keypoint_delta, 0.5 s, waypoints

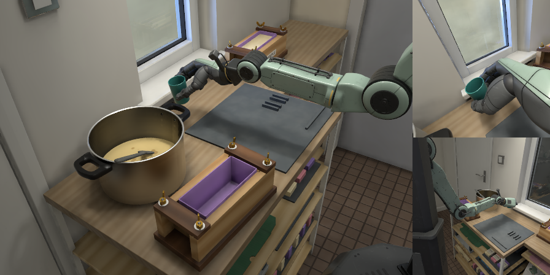R -106 576 1024, -79 61 -9, -16 -7 98, 44, tips 20 21 149, 31 84 150, 8 84 150, -13 52 68. Base. Camera 703, -3 60 80, 100 4 0

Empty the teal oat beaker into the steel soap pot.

R512544496471474548496479521t501516498i499495499m500491497r500500500 B500500500
